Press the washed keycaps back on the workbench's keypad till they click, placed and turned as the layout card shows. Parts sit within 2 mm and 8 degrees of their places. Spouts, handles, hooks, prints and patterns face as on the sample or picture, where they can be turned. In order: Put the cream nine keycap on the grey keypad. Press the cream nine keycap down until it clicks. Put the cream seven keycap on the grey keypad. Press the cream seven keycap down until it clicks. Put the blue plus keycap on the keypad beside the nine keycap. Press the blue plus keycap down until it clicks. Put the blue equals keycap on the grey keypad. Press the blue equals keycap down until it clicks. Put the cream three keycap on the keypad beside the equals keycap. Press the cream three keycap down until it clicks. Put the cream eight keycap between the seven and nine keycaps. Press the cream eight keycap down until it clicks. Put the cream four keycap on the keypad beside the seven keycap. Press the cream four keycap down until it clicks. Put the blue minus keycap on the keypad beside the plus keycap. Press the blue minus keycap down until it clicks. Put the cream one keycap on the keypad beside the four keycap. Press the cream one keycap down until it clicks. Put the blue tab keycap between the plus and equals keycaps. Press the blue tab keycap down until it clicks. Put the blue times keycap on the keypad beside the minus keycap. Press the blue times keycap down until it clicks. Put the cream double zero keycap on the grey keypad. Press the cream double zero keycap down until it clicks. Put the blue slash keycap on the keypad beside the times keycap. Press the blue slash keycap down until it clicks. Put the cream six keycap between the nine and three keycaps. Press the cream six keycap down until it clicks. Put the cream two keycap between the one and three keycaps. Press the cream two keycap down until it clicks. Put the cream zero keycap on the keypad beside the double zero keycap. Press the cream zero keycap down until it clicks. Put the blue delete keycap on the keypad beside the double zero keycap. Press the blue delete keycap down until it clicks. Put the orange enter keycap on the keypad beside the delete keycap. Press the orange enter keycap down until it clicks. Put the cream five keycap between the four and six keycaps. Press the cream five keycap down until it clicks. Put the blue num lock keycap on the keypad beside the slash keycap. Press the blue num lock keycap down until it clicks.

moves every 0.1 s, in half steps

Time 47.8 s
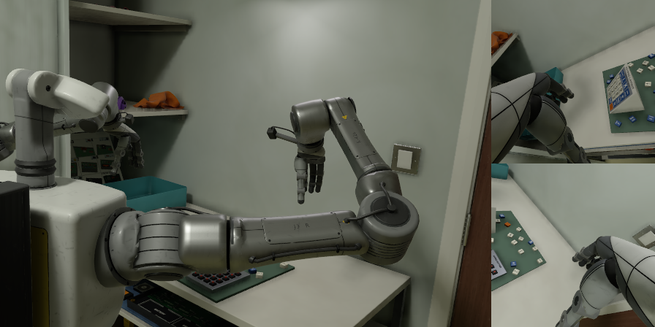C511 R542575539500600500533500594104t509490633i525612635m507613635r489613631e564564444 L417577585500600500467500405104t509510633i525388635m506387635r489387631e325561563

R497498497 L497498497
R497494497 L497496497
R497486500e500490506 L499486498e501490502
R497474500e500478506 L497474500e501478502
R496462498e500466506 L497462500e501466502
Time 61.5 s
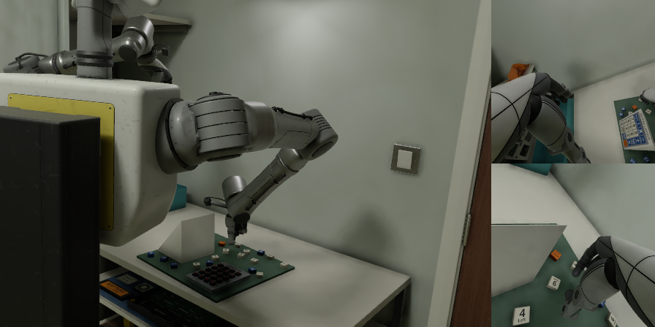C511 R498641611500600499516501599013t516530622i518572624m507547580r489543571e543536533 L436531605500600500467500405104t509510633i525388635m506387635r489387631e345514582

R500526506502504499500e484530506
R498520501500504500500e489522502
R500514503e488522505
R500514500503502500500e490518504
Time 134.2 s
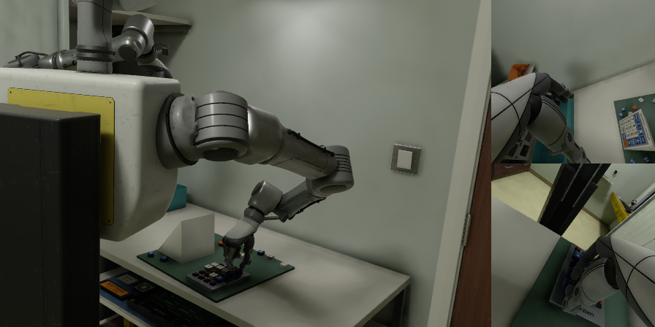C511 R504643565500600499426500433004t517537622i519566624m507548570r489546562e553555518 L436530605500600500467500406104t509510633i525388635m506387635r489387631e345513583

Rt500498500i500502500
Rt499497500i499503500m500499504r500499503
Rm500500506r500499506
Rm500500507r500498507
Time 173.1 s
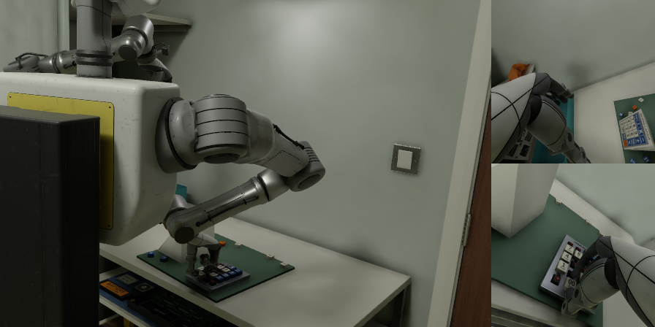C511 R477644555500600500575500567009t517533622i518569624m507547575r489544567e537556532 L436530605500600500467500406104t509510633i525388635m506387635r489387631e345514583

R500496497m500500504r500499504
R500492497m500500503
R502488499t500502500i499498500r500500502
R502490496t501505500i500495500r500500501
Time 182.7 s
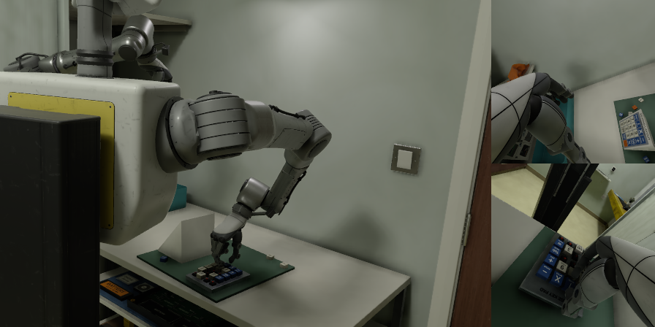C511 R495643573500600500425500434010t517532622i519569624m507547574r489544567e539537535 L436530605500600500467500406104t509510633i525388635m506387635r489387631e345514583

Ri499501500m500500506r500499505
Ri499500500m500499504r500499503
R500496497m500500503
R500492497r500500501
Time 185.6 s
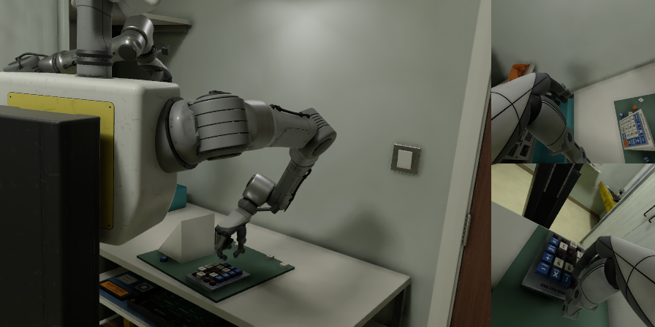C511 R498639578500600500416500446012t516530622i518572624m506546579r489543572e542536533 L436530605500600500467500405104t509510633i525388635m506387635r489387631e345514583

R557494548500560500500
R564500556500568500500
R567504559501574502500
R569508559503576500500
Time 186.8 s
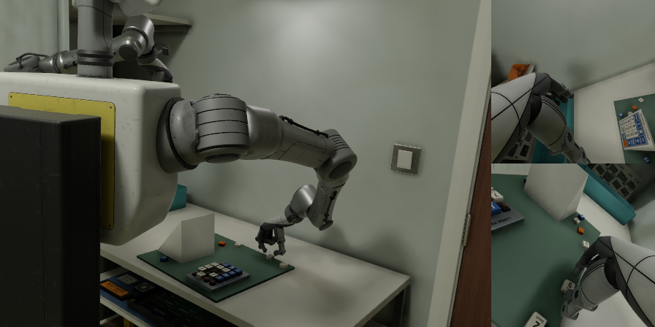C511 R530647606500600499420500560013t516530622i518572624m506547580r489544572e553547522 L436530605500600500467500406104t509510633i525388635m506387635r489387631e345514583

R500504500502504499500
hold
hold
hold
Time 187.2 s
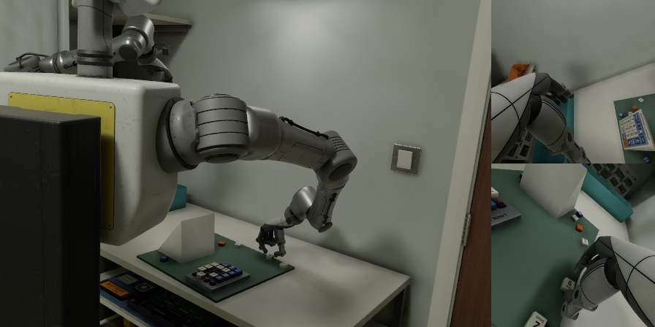C511 R530647606500600500421500561013t516530622i518572624m506547580r489544572e553548522 L436530605500600500467500406104t509510633i525388635m506387635r489387631e345514583

hold
hold
R499496496
hold
R497498497
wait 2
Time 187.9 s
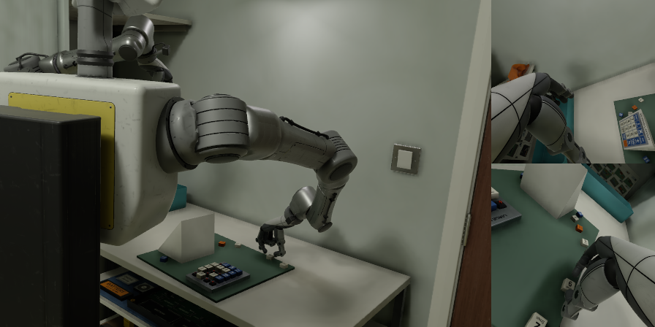C511 R530647606500600500421500561013t516530622i518572624m506547580r489544572e553547522 L436530605500600500467500406104t509510633i525388635m506387635r489387631e345514583

R499502496500498500500t500502499i500498499
R498508494500494500500t500505499i500495498m500500498r500500498
Rt500503500i500496500m501500500r500500499
Rt500504500i500496500m500500501r500499500
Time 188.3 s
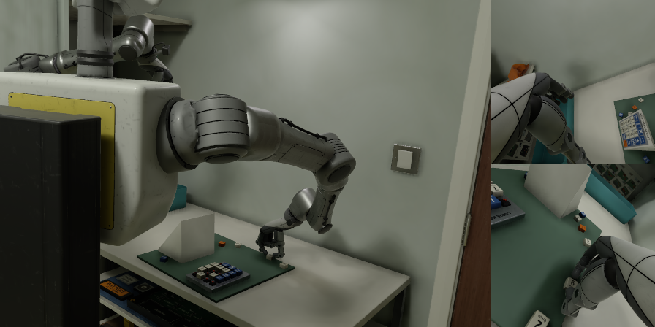C511 R530649606500600500419500559008t517534622i518568624m507547579r489544570e552549522 L436530605500600500467500406104t509510633i525388635m506387635r489387631e345514583

Rt501504501i501496501r500500501
Rt501504500i501495500
Rt500499500i500498500
Rt500502499i500497498m500500499r500500499
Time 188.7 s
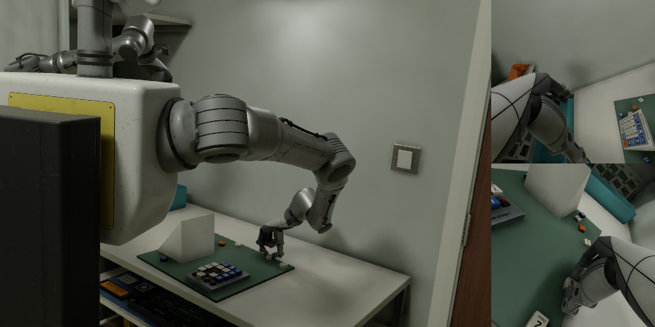C511 R530648606500600500419500559005t517536622i519566624m506547580r489543571e552549522 L436530605500600500467500406104t509510633i525388635m506387635r489387631e345514583

Rt500505498i500495497m500500496r500500497
R499498496i501496498
R496492493500506500500t501506499m500500496r500500497
R491484487500512500500m500500497r500500497
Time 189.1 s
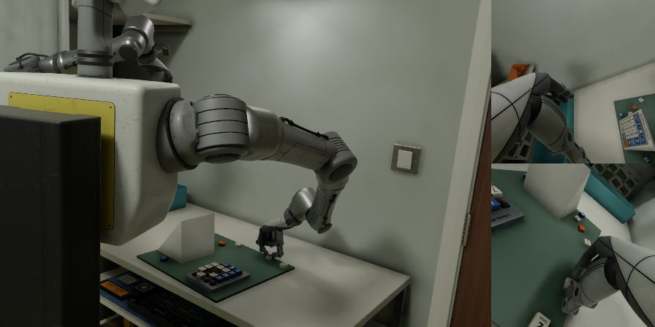C511 R530648605500600500421500561004t517536622i519565624m507547576r489543568e553548522 L436530605500600500467500406104t509510633i525388635m506387635r489387631e345514583

R482476476500526500500m500500497r500500497
R471472464500540500500m500500497r500500497
R458472449500554500500
R449472438500564500500m500500497r500501497
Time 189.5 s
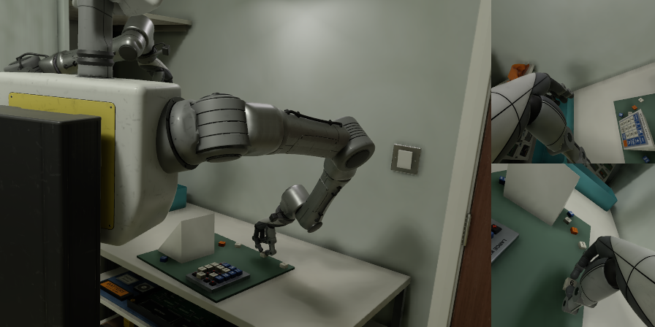C511 R523643597500600500443500582004t517536623i519566624m507547572r489544564e561538516 L436530605500600500467500406104t509510633i525388635m506387635r489387631e345514583

R443474431500574500500
R440476428500578500500
R437480425500578500500t501505498m500501499r500502499
R439484423500578500500
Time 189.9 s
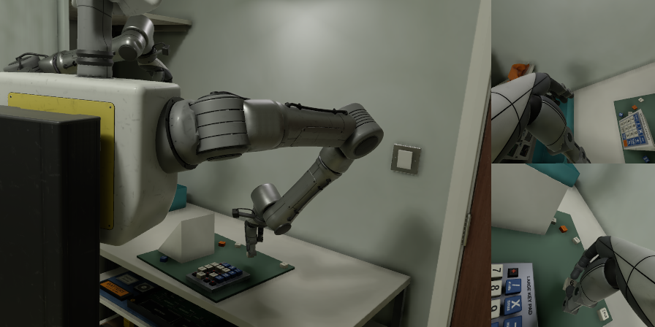C511 R512638585499600500487500599004t517536623i519566624m507547570r489545562e564530514 L436530605500600500467500405104t509510633i525388635m506387635r489387631e345514583

R438490422499578498500
R437494425499578498500e460540540
R437498427499576498500e451546547
R441502432497572497500e446556547
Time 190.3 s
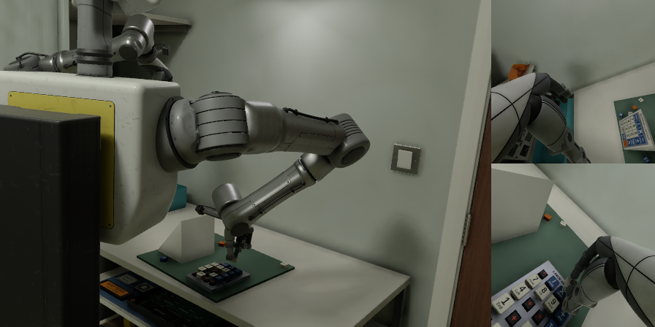C511 R499637568498600501547500588004t517536622i519566624m507548570r489546562e559537519 L436530605500600500467500406104t509510633i525388635m506387635r489387631e345514583

R449506441497562497500e445562540
R458510452497550497500e451554532
R471514467499534498500
R482516479499522498500
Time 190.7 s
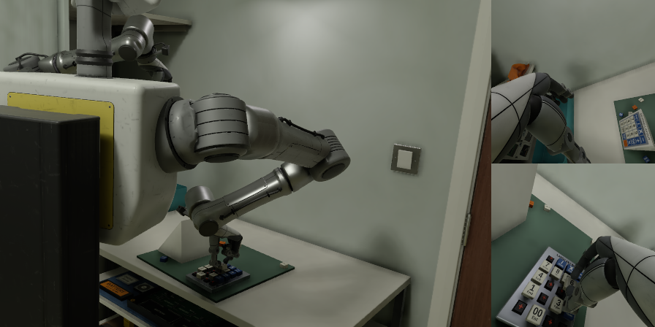C511 R492638560499600500571500570004t517536622i519566624m507548570r489546562e550547525 L436530605500600500467500406104t509510633i525388635m506387635r489387631e345514583

R491510489
hold
hold
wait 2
R500500500
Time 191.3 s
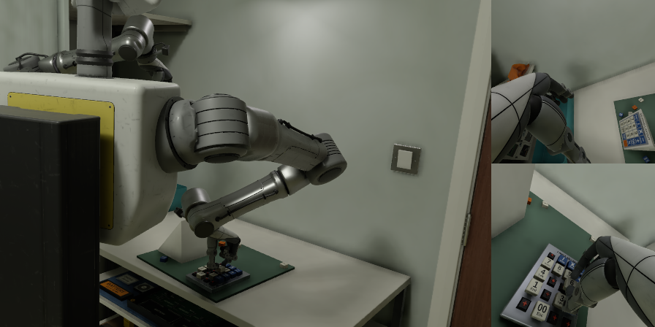C511 R491640559500600500574500567004t517536622i519566624m507548570r489546562e548550526 L436530605500600500467500406104t509510633i525388635m506387635r489387631e345514583

R503502500
hold
hold
hold
R497502500502510499500
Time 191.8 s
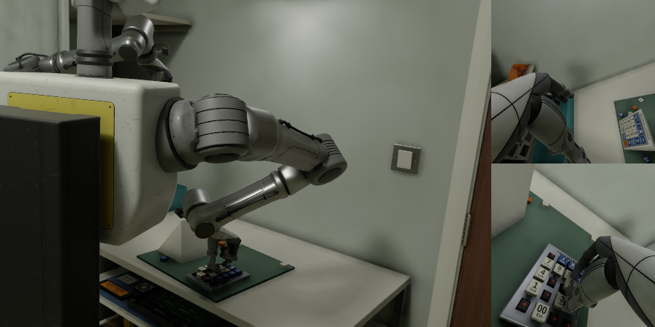C511 R491640560500600500574500567004t517536622i519566624m507548570r489546562e548550525 L436530605500600500467500406104t509510633i525388635m506387635r489387631e345514583

R496508498502518499500
R496512498500514500500
R499512498
R500508497
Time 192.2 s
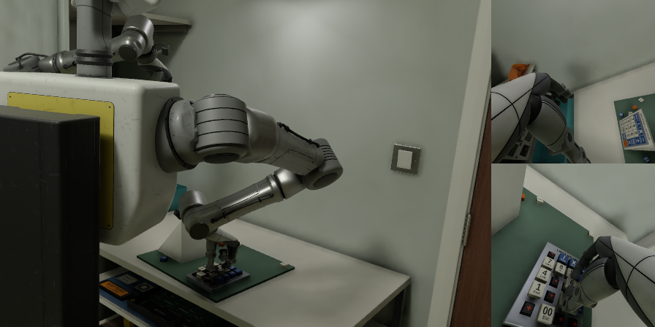C511 R490642560500600500579500561004t517536622i519566624m507548570r489546562e546553526 L436530605500600500467500406104t509510633i525388635m506387635r489387631e345514583

R500506497t501504499i500497499
Rt500501500i500499500
Rt500499500i500501500
hold
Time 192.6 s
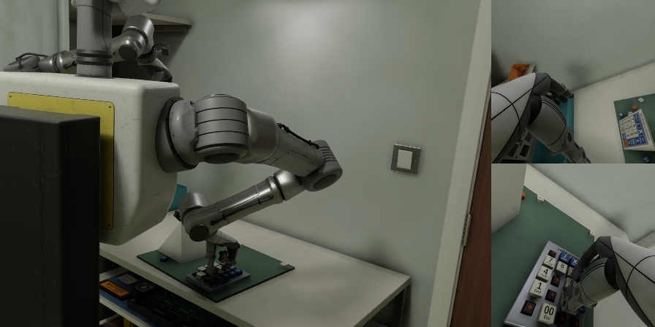C511 R490643560500600500579500561005t517536623i519566624m507548570r489546562e546554526 L436530605500600500467500406104t509510633i525388635m506387635r489387631e345514583

Rt500498500i500502500
hold
Rt500497500i500503500
Ri500504500
hold
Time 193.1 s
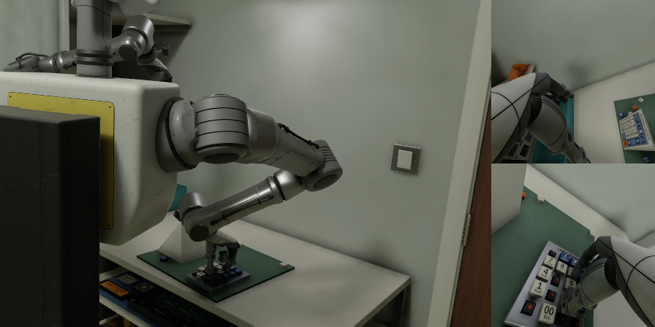C511 R490643560500600500579500561009t517533622i519569623m507548570r489546562e546554526 L436530605500600500467500406104t509510633i525388635m506387635r489387631e345514583

Ri499503500
hold
R500498497
R500496497i500500501
R500492497i500499501m500500501r500500501
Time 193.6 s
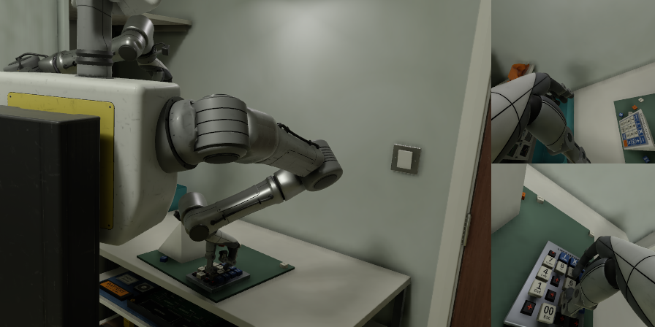C511 R490643560500600500579500561011t517533622i518572624m507548570r489546562e546554526 L436530605500600500467500406104t509510633i525388635m506387635r489387631e345514583

R500490497t501502500i500499500m500499510r500497510
R502492496t501505500i500496500m500499510
R503496495t501505500i500494500
R505498496t501505500
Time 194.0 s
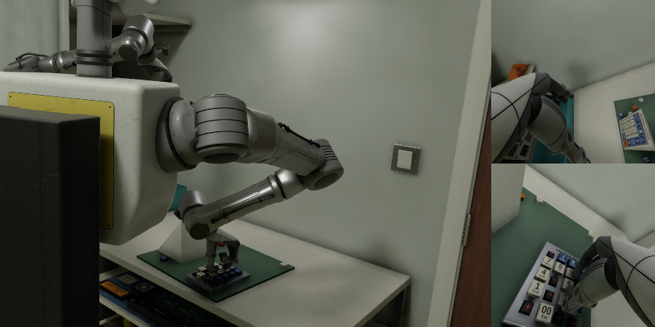C511 R491642559500600500579500561004t517537622i518567624m507547579r489543572e547553526 L436530605500600500467500406104t509510633i525388635m506387635r489387631e345514583

R503500497t501505500i501494500e500494503
Rt501505500i501494500
R500504497t501505500i501494500
R500510497t501505500i501494499
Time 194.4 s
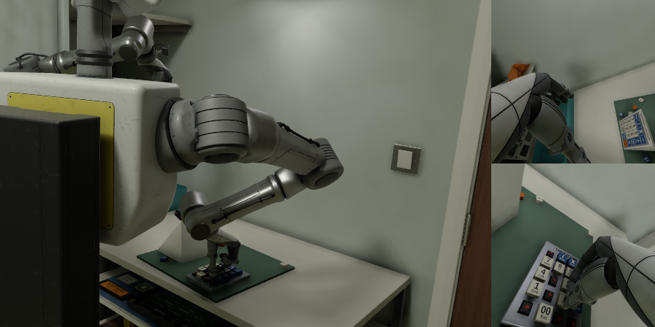C511 R491643559500600500579500561000t518543622i519560624m507547580r489543572e547553526 L436530605500600500467500406104t509510633i525388635m506387635r489387631e345515583

R500516497i501494499
R500518497t500503499i500497499r500500499
R499522496t500505498i500495498m500500497r500500497
R499524496
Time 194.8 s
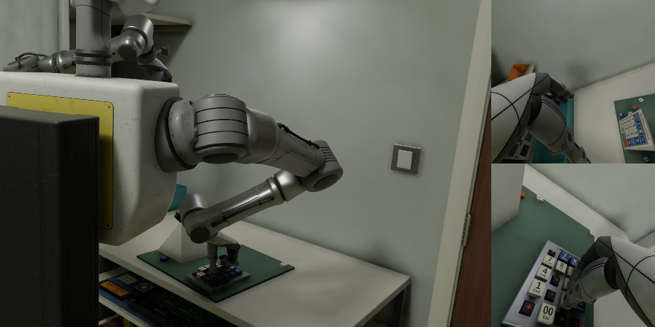C511 R491644560500600501579499561000t519545621i520557622m507547579r489543571e546554525 L436530604500600500467500406104t509510633i525388635m506387635r489387631e345514583

R500528494t500504499m500500496r500500497
Rm500500497r500500497
Rt500504500m500500497r500500497
Rm500500497r500500497
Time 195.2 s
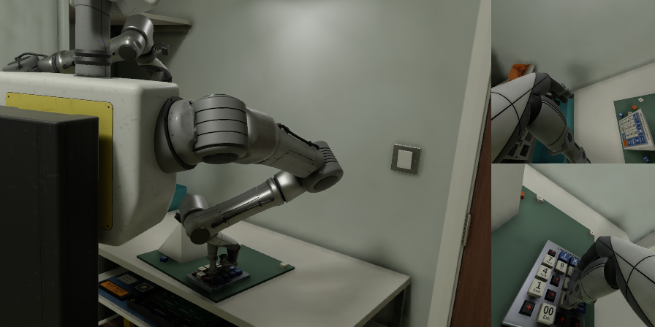C511 R491644560500600501579499561000t519545620i520557621m507547574r489543566e547555525 L436530604500600500467500406104t509510633i525388635m506387635r489387631e345515583

hold
R500522494i500497501m500500498r500501498
R500504494t500500501i500501501m500500501r500501500e495498504
R502486496t498491502i498509503m500500502r500500504e500486506
R507478499t498486501i498514502m500498505r500499506e505480503
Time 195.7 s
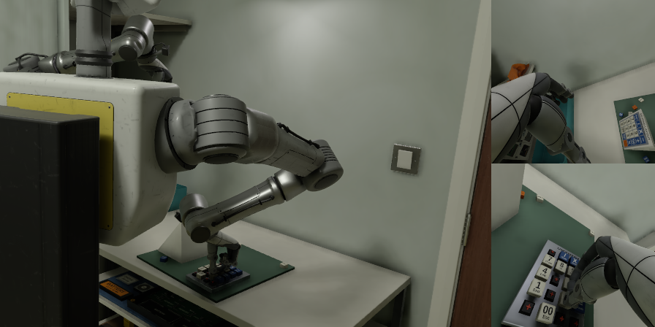C511 R491644560500600500579500561000t518543621i520559622m507547574r489544565e547554526 L436531605500600500467500405104t509510633i525388635m506387635r489387631e345515583

R512474505t498487501i498513502r500499506
R529478515i499507500m500499504
R545484525500498500500m500502503
R565490539500496500500m500502503e535462480
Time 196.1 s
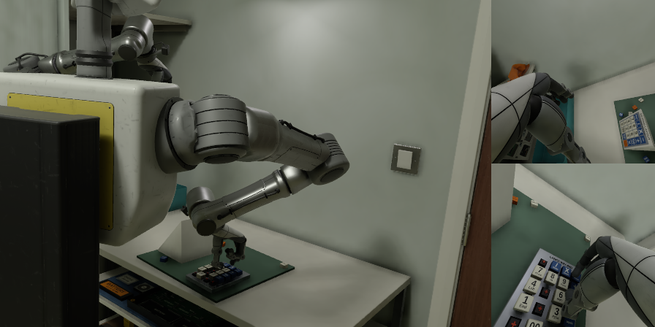C511 R495640562500600500579500561012t516530622i518571624m507545578r489543571e551549524 L436530605500600500467500405104t509510633i525388635m506387635r489387631e345515583

R577496550500494500500e536462477
R585500556500494500500e536466474
R590502555501494502500e533476471
R591504556503494500500e529478475
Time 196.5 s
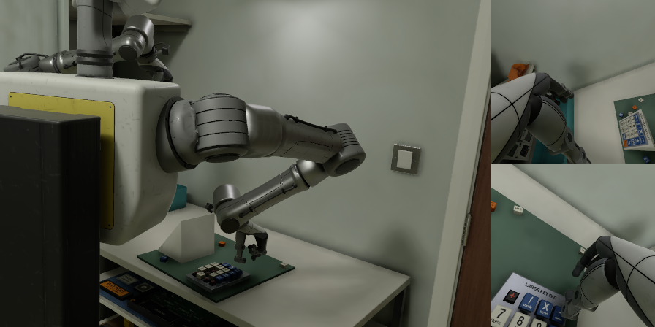C511 R513640574500600499577501564013t516530622i518572623m507547580r489543571e558542519 L436530605500600500467500406104t509510633i525388635m506387635r489387631e345514583

R591508556502494499500e523488478
R587514555502494499500e515494484
R581518551501496502500e509500489
R569520543501496502500e505506493
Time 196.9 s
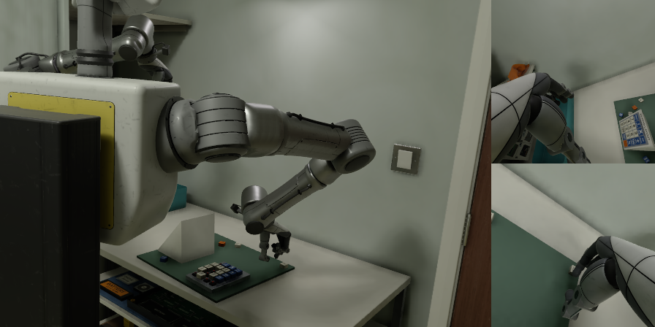C511 R529642584500600499574500567013t516530622i518572623m507547580r489543571e562539515 L436530605500600500467500405104t509510633i525388635m506387635r489387631e345514583

R554520532502496499500e499512498
R534520521
R518518511
R507510502
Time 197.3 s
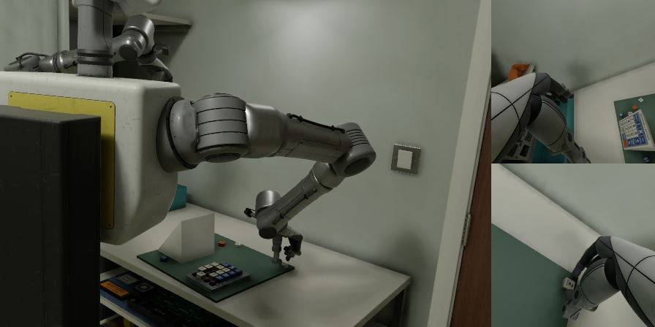C511 R540647590500600500573500569013t516530622i518572623m507547580r489543571e561541515 L436530605500600500467500406104t509510633i525388635m506387635r489387631e345514583

R502502499
hold
hold
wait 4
R499504498500498500500
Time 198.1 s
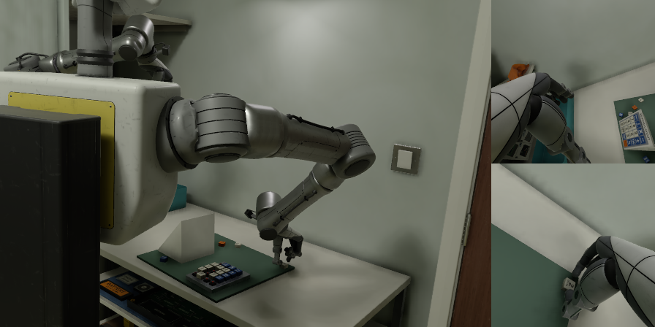C511 R540647591500600500573500569013t516530622i518572623m507547580r489543571e562542514 L436530605500600500467500406104t509510633i525388635m506387635r489387631e345514583

R499508498t500503499i500497499m500500499r500501499
Rt500502500i500499500m499500500r500501500
Rt501505500i501496500
R499498498i501496501r500500501
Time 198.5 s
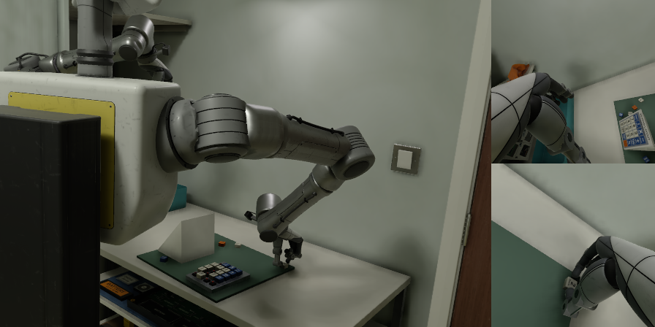C511 R540649591500600500572500569010t517532622i518570623m506547580r489544571e561543515 L436530605500600500467500406104t509510633i525388635m506387635r489387631e345514583

Rt501504500
Rt501505500i500495500m501500500
Ri500494500
Rt500501500i500497499r500500499
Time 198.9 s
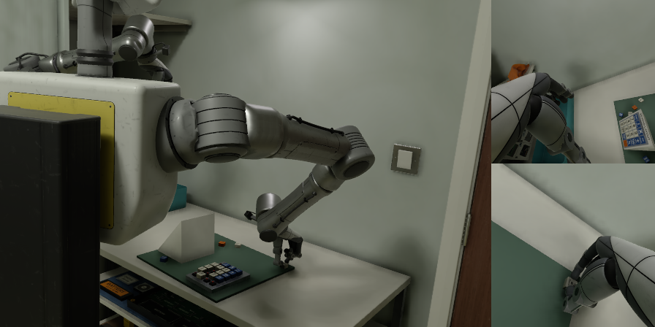C511 R540648591500600500572500569004t517536623i518566625m507547580r489544572e561543515 L436530605500600500467500406104t509510633i525388635m506387635r489387631e345514583

Rt500504498i501495497m500500497r500500497
Rt500504498
Rt501506498i501494497m500500496r500500497
R495492494500496500500i501494498m500500497r500500497
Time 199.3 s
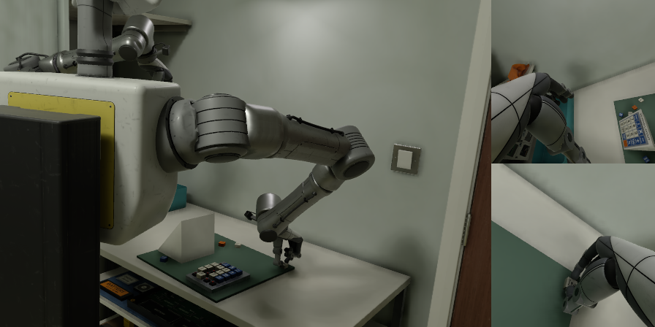C511 R540648591500600500572500569004t517536622i519566624m507547576r489544568e561543515 L436530605500600500467500406104t509510633i525388635m506387635r489387631e345514583

R485484489500490500500m500500497r500500497
R472476482500478500500m500500497r500500497
R458472476501466502500e512476492
R440472467501452502500m500500497r500501497
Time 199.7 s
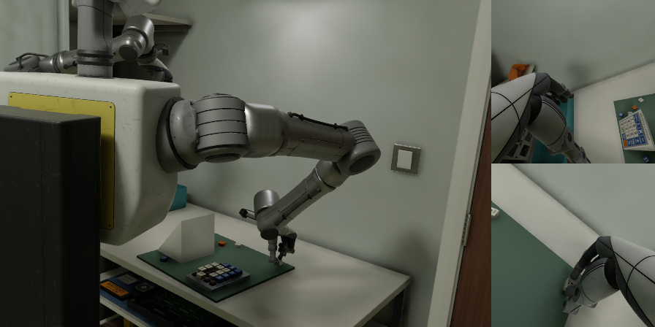C511 R533644587500600500558499581004t517536622i519566624m507547573r489544565e564539513 L436530605500600500467500406104t509510633i525388635m506387635r489387631e345514583

R427472458498442501500
R414474453498436501500
R412478450498432501500m500501498r500501499e511482488
R407482448498430501500e505482496
